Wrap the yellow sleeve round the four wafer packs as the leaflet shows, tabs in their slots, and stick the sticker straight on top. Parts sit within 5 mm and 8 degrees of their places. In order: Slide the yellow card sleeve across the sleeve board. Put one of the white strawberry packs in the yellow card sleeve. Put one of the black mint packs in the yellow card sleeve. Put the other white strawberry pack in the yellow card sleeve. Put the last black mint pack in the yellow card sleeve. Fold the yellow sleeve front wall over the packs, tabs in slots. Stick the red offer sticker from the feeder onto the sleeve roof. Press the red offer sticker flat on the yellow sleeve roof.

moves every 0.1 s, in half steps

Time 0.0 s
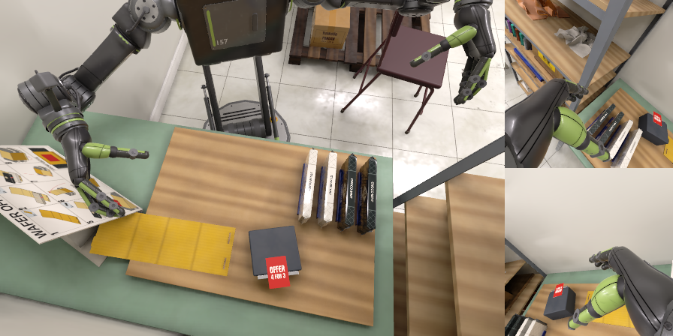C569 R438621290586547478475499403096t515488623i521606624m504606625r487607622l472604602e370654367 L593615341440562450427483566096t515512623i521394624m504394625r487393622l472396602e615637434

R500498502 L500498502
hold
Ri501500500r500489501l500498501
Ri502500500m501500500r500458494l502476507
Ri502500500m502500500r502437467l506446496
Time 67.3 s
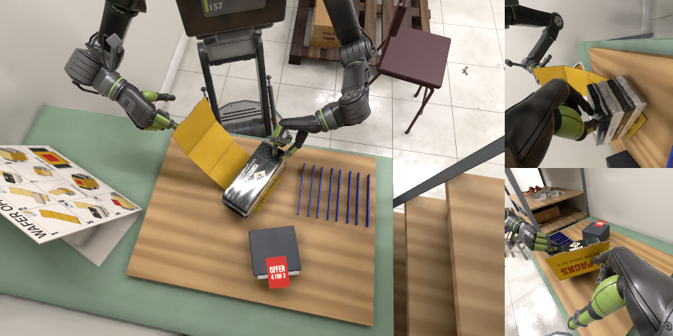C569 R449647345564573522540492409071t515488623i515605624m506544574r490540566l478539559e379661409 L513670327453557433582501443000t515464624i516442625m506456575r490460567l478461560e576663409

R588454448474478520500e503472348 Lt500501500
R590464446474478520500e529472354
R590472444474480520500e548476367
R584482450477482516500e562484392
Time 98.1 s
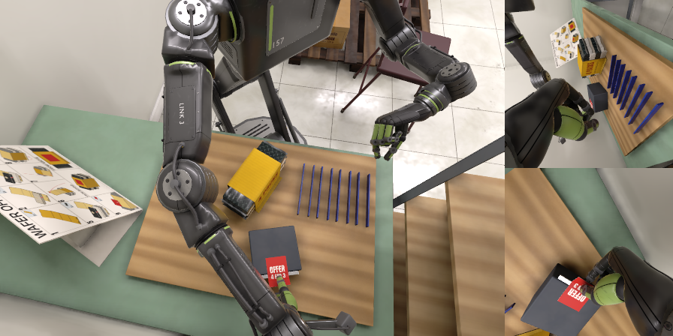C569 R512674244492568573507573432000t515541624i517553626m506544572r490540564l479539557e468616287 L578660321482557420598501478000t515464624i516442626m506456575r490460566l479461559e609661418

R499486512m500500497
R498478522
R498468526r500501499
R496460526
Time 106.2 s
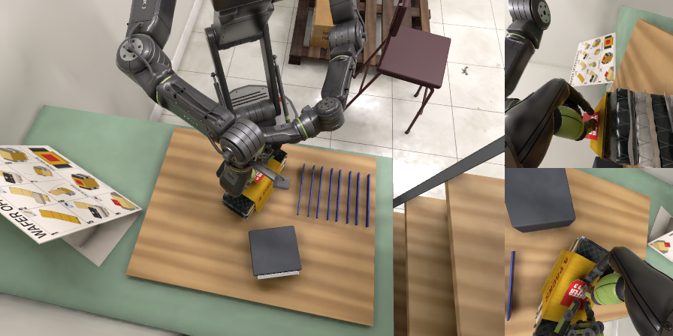C569 R495664307531585543441552439000t515541624i517553626m506544569r490541561l479540556e439612356 L497667319456564437589538476000t513463624i516442626m506456575r490460566l479461559e565650411

Lt502503501
Lt503504501
hold
Lt503505501
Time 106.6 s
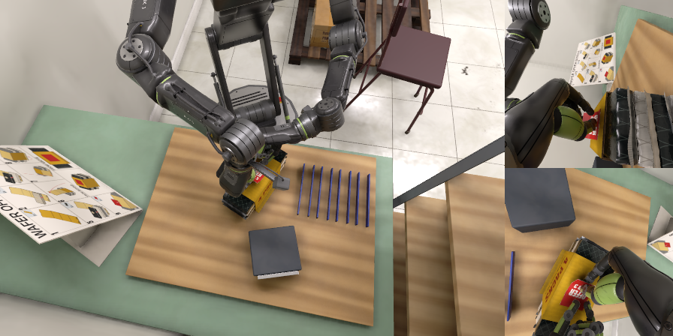C569 R494664307531585543441552439000t515541624i517553626m506544569r490541561l479540556e439612356 L497667319456564437589538476000t513462623i516442626m506456575r490460566l479461559e565650411

Lt504505502
L502504502
Rt501503499i500497499 L502506502t504506502
Rt500501500i500499500 L502506502500500500500
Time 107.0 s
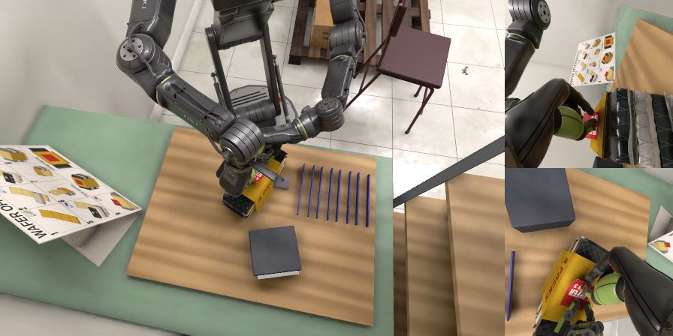C569 R495664307531585543441552439000t515541624i517553626m506544569r490541561l479540556e439612356 L497667319456564437589538476000t514462624i516442626m506456575r490460566l479461559e565650410

R502498500t500499500i500501500 Lt504507502
Rt500497500i500503500 Lt505508502
Rt500495500i500505500
R502496502t500492500i499510499m500500503r500500502l500500502
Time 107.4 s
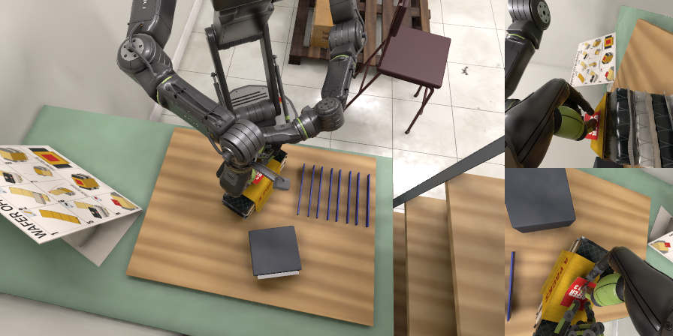C569 R495664307531585543441552439000t515538624i517555626m506544569r490541561l479540556e439612356 L497667319456564437589538476000t514463624i516442626m506456575r490460566l479461559e565650411

Rt500494500i498510499m500500504 L502508502t505508502
R498496500i498509499m500499503 Lt506508502
Rm500500502r500500502l500500501 Lt506509502
Ri499505500m500500502l500499501
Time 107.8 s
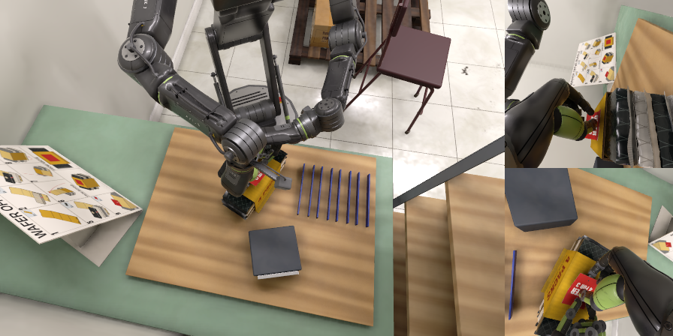C569 R495664307531585543441553439005t515532624i515562624m506543573r490541564l479540558e440612356 L497667319455564437589539476000t514463624i516442626m506456575r490460566l479461559e565650411

R496494498i499504501 Lt507510502
Rr500499501l500499501
R496494496
R493494491i500497500 Lt508509502
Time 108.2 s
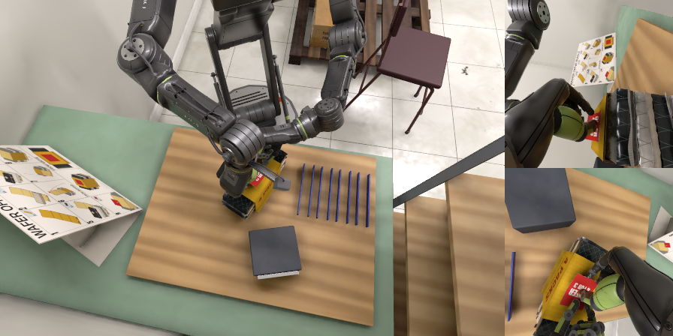C569 R495664307531585543441552439007t515532624i515566625m506543574r490540565l478539559e440612356 L497667319456564437589539476001t514465624i516442626m506456575r490460566l479461559e565650410

R489488483t500492500i500504500r500500501 Lt508508502
R483482479
R480478474 L504506504
R473464464 L504496504t508508502
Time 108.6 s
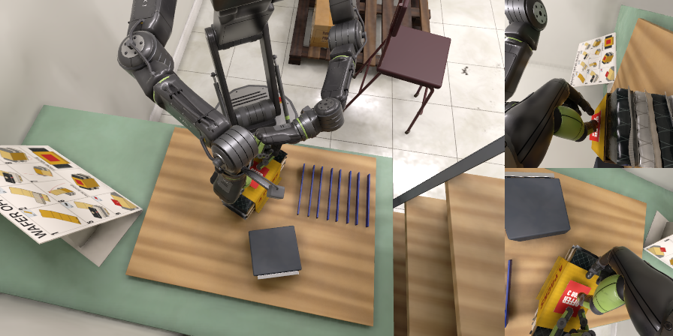C569 R491661301531585543441553439016t515525624i515569625m506543574r490540566l478539559e441610356 L497667319456563437589538476001t514465624i516442626m506456575r490460566l479461559e565650410

R467448454t500494500i500505500 L502488502t508507502
R467440454t500483500i500517500 L491490489t507506501e495478482
R469438458t500476500i500524500 L480496474t504504501e484464469
R473444464 L482506475t502502500e480466470
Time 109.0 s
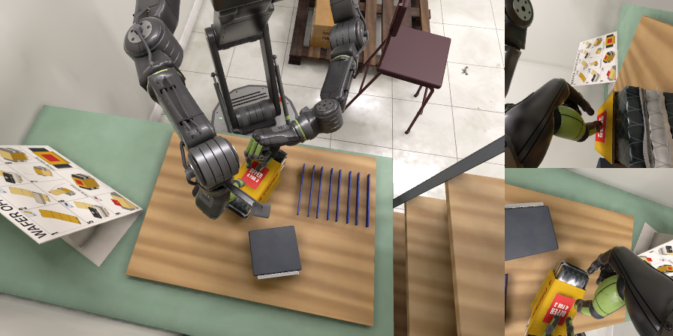C569 R484649291531585543441553439039t515510625i515585626m506543574r490540566l478539559e450600355 L495665316456564437589538476006t520470626i516442626m506456575r490460566l479461559e564646407

R480460478 L491516487t501501500e487484485
R490480493 L498520498t501500500e492496495
R498494502 L500516502t501502501
R498496504e496502500 Lt502503501
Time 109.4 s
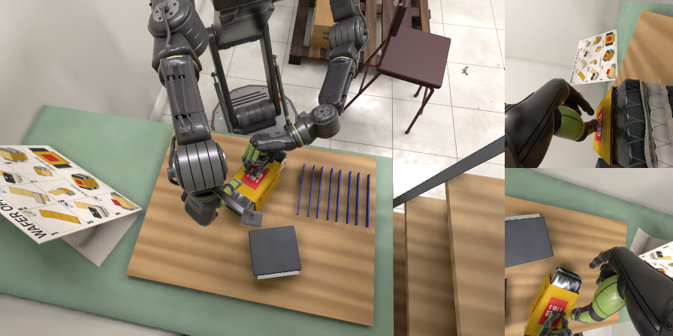C569 R481643287531585543441552439054t515499624i515594625m506543574r490540566l478539559e463594357 L494667314456564437589538476001t516464624i516442626m506456575r490460566l479461559e563644405

Re492504497 Lt503504501
hold
hold
hold
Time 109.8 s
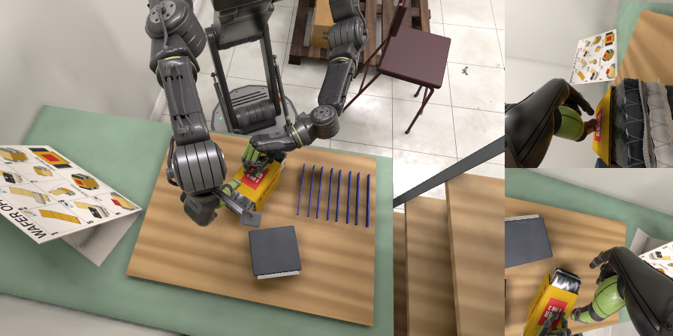C569 R481644287531585543441552439054t515499624i515594625m506543574r490540566l478539559e462594357 L494667314456564437589538476000t514464624i516442626m506456575r490460566l479461559e563644405

L500494504
L498484502t505506502e505488492
L487486485e487470479
Re496504500 L478494472t501501501e464460469
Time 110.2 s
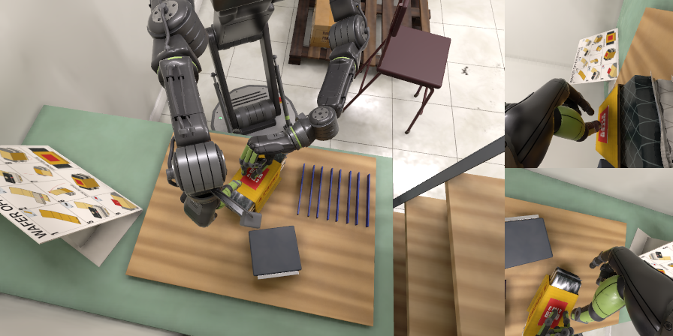C569 R481644287531585543441552439054t515499624i515594625m506543574r490540566l478539559e462594357 L492666311456564437589538476005t518469626i516442626m506456575r490460566l479461559e563641403

L483508481t498498500e466472477
L494518496t497497499e482490493
L502516504t499498499
hold
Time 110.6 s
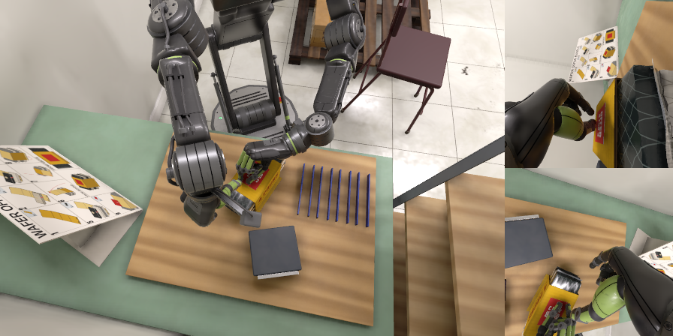C569 R481643287531585543441552439054t515499624i515594625m506543574r490540566l478539559e463594357 L490668309456564437589538476000t512463624i516442626m506456575r490460566l479461559e559638401

hold
Lt505503501
Lt505504501
Lt506504501
Lt507505502
hold
L502506504t508505502
hold
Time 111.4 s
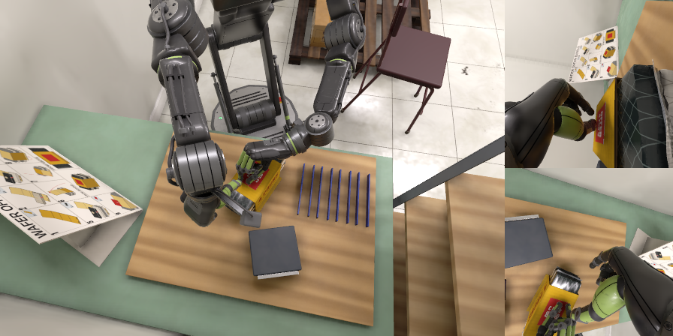C569 R481643287531585543441552439054t515499624i515594625m506543574r490540566l478539559e463594357 L490668309456564437589538476000t512463624i516442626m506456575r490460566l479461559e559638401

L502504504t509506502
L502486506e512488495
Rt500495500i500505500e484506497 L503468508t509512501i499495499e529480494
R501492514e443514490 L513458517t506524499i499483499e546482499
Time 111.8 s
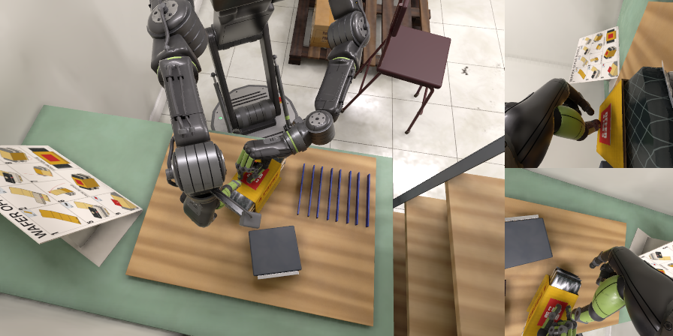C569 R481644287531585543441552439054t515499624i515595625m506543574r490540566l478539559e462594357 L490666309456564437589538476003t519467625i516442626m506456575r490460566l479461559e562636400

R498484526 L520456530t498528499i499472500
R491480535 L523458538t495531499i499465500
R493472540 L531450548t494520500i500475500
R493468544 L538442555
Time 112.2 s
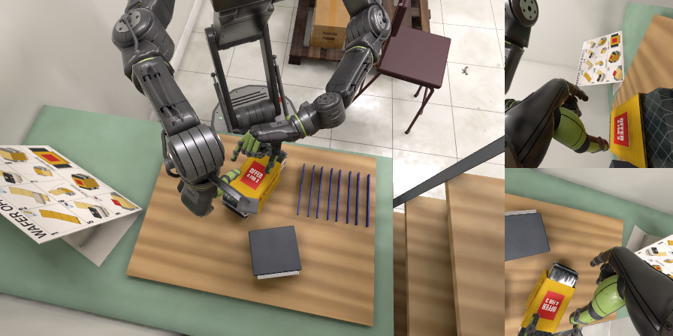C569 R480640292531585542441552439062t515494624i515599625m506543574r490540566l478539559e443597355 L495656317456564437589538477058t517503625i514403626m506456575r490460566l479461559e576634403

R495470540 L536448551
R496476532 L527462538e545482513
R497486520 L515480521
R497494508
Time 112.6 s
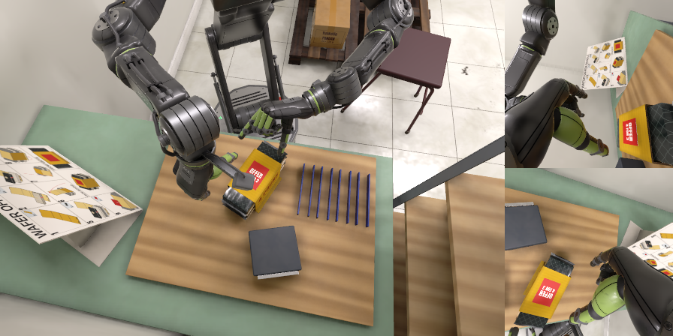C569 R478635298531585542441552439062t515494624i515599625m506543574r490540566l478539559e435597356 L501647325456564437589538477062t515506625i515400626m506456575r490460566l479461559e588631407

hold
hold
L480512501
L460526497
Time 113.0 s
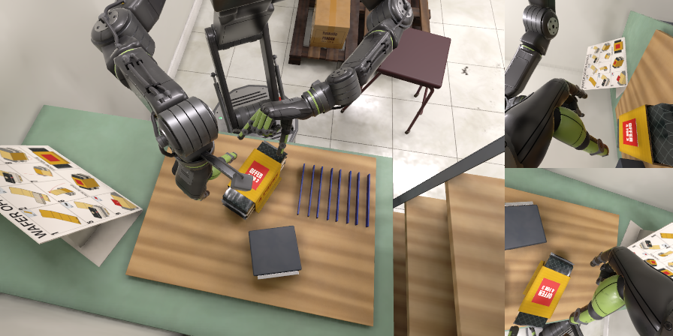C569 R478635298531585543441552439062t515494624i515599625m506543574r490540566l478539559e435597356 L500649324456564437589539476062t515506625i515400626m506456575r490460566l479461559e586632407

L448536494
L448540494
L462540497
L482534501
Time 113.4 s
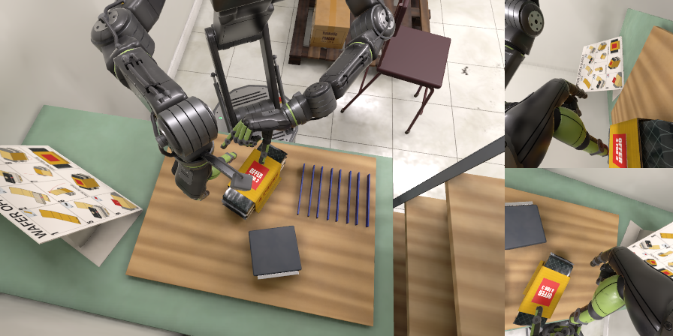C569 R478635298531585543441552439062t515494624i515599625m506543574r490540566l478539559e435597356 L489658322456564438589538476062t515506625i515400626m506456575r490460566l479461559e577636405

L496528504
L502522502
L502516502
L500510504
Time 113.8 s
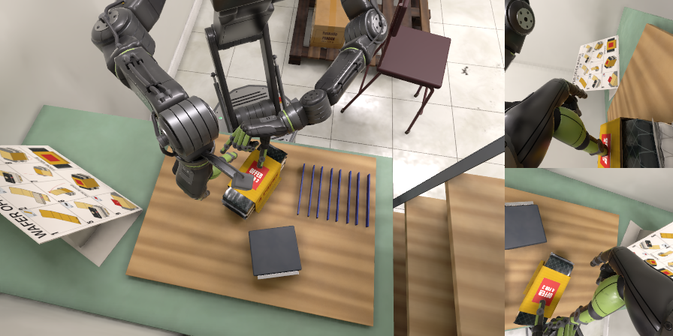C569 R478635298531585543441552439062t515494624i515599625m506543574r490540566l478539559e435597356 L488663322456564437589539476062t514506625i515400626m506456575r490460566l479461559e574640406

L500508504
hold
L502502502t504500500
Lt505500500
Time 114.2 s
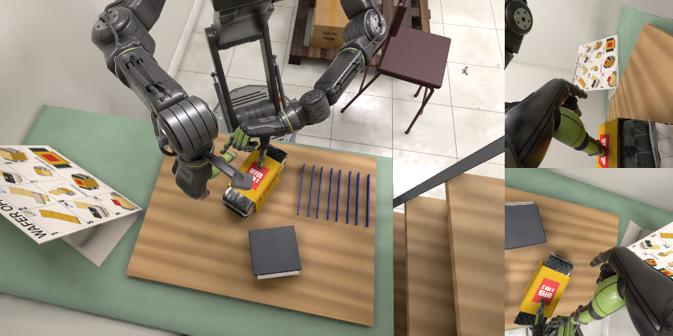C569 R478635298531585543441552439062t515494624i515599625m506543574r490540566l478539559e435597356 L488664322456564437589538476062t512505624i515400626m506456575r490460566l479461559e574640406

hold
Lt506500500
hold
Lt506500500
Lt507500500
L502506504
L502510506t508500500
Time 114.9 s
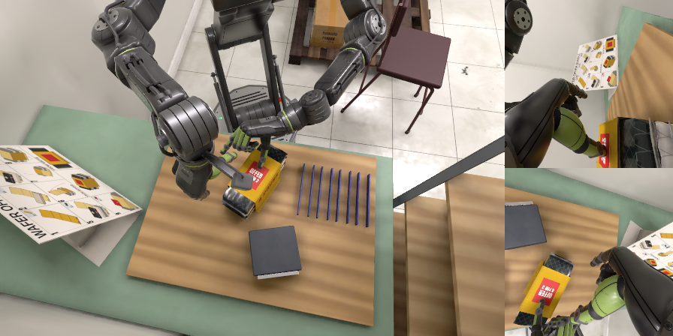C569 R478635298531585543441552439062t515494624i515599625m506543574r490540566l478539559e435597356 L488664322456564437589538476062t513506624i515400626m506456575r490460566l479461559e574640406

hold
L500510504t510501501
Lt511501501
Lt512501501
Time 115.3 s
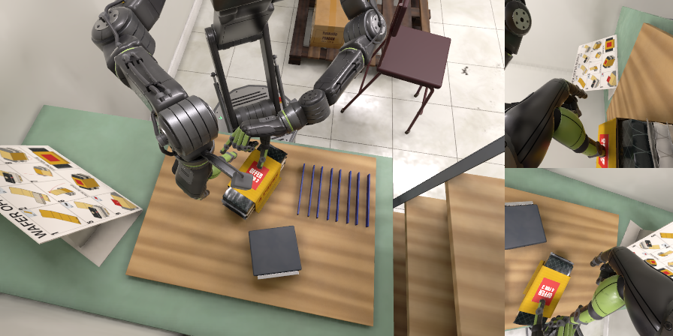C569 R478635299531585543441552439062t515494624i515599625m506543574r490540566l478539559e435597356 L488664323456564436590537476062t511506624i515400626m506456575r490460566l479461559e574640406

L502508502t513501501
Lt513501500
Lt514501500
hold
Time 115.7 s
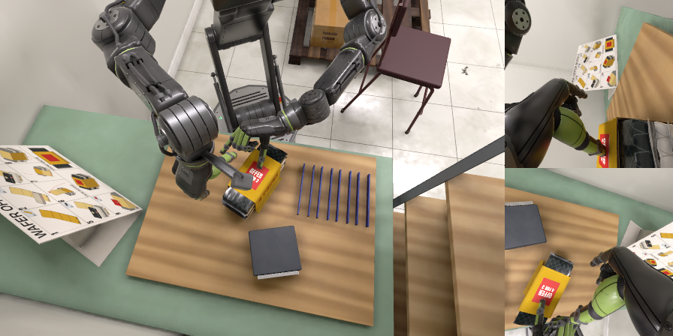C569 R478635298531585543441552439062t515494624i515599625m506543574r490540566l478539559e435597356 L488664322457564436590537476062t512505624i515400626m506456575r490460566l479461559e574640406

L502506504t514501500e498500500
L502492504t515501500
L502472504
L509452515
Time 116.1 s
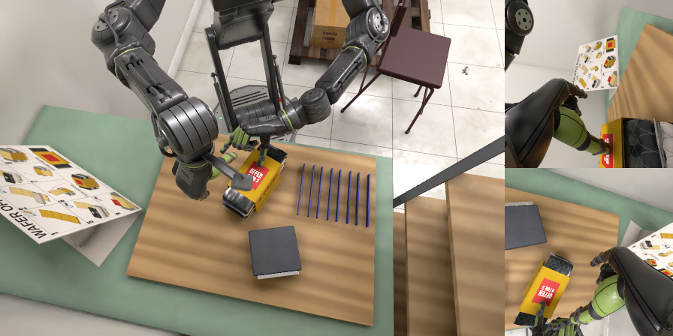C569 R478635298531585543441552439062t515494624i515599625m506543574r490540566l478539559e435597356 L488662322456564437590537476062t523506625i515400626m506456575r490460566l479461559e575638405

L516438525t500501500
L524428534t491500500e550462502
L527428538t489499500
L524440534
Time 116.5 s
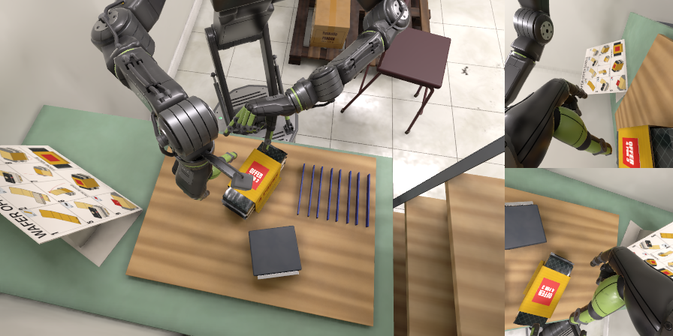C569 R478635298531585543441552439062t515494624i515599625m506543574r490540566l478539559e435597356 L493647328456564437589538476062t519506625i515400626m506456575r490460566l479461559e586630406

L516458525
L507476515
hold
hold
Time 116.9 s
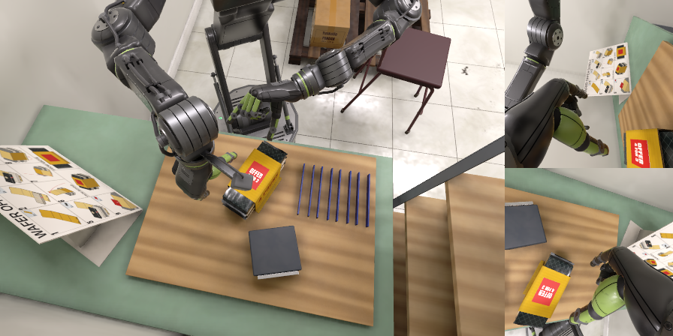C569 R478635298531585543441552439062t515494624i515599625m506543574r490540566l478539559e435597356 L495642331456564437589538476062t515505625i515400626m506456575r490460566l479461559e590627407

hold
hold
hold
hold
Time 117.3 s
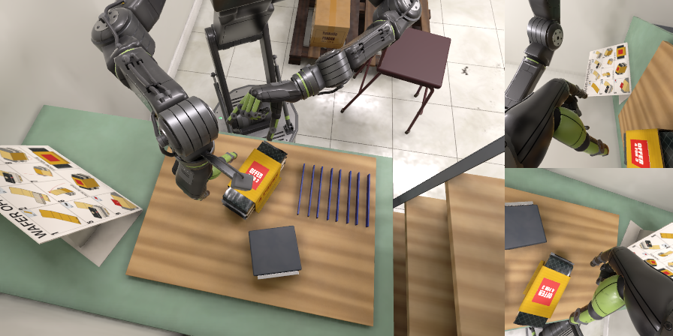C569 R478635298531585543441552439062t515494624i515599625m506543574r490540566l478539559e435597356 L495642331456564437589539476062t515505625i515400626m506456575r490460566l479461559e590627407

hold
hold
hold
hold
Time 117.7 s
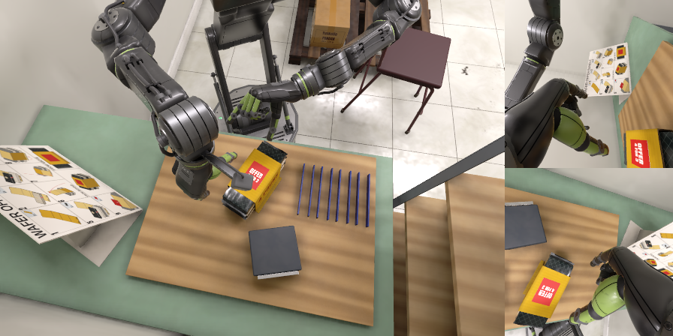C569 R478635298531585543441552439062t515494624i515599625m506543574r490540566l478539559e435597356 L495642331456564437589539476062t515505625i515400626m506456575r490460566l479461559e590627407

done
